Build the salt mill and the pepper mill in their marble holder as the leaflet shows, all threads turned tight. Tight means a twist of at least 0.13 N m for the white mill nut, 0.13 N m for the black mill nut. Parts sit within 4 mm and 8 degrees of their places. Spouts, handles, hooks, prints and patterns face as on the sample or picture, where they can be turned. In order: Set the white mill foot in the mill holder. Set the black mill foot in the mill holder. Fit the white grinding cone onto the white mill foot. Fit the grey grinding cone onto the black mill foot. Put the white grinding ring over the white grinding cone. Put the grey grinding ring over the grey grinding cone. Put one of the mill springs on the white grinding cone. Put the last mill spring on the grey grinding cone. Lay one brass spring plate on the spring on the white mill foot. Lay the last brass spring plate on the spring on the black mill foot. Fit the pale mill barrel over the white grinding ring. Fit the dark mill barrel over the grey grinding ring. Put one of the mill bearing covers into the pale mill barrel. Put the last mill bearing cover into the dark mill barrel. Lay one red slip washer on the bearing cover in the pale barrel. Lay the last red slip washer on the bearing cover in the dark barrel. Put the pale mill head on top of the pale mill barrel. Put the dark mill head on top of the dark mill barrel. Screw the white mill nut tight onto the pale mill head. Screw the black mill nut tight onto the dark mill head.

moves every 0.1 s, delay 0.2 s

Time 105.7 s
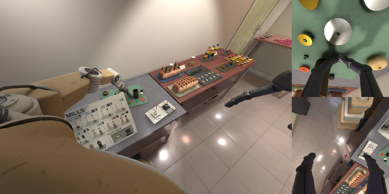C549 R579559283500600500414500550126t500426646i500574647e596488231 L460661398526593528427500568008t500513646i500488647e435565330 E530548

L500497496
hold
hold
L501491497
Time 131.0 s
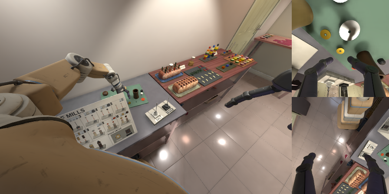C549 R579559283500600500414500550126t500426646i500574647e596488230 L461654376537593492523500597037t500527646i500473647e428554333 E530548

hold
hold
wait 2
L502497498
hold
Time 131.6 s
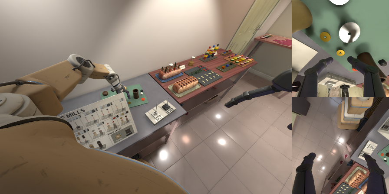C549 R579559283500600500414500550126t500426646i500574647e596488231 L461654376536593492523500597037t500527646i500473647e428554333 E530548

hold
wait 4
L501501497
L501505497
L501510497500500499500
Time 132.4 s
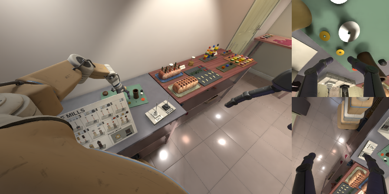C549 R579559283500600500414500550126t500426646i500574647e596488231 L462654376536593492523500597037t500527646i500473647e429555333 E530548

L501512498
L501510498
L501506498t500494500i500506500
L500502497
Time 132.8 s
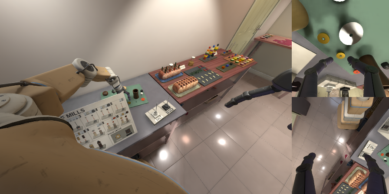C549 R579559283500600500414500550126t500426646i500574647e596488231 L462659376537593491523500597037t500527646i500473647e431559332 E530548

L500500498t500494500i500506500
Lt500494500i500506500
L500499497t500494500i500506500
L500499497t500499499i500503499
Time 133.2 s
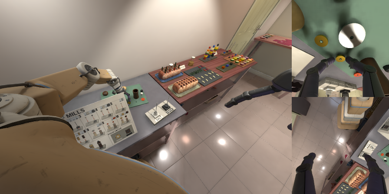C549 R579559283500600500414500550126t500426646i500574647e596488231 L462662376537592492523500597025t500520646i500479647e433562331 E530548

Lt500496498i500508497
Lt500493497i500512495
Lt500491497i500513495
Lt500491497
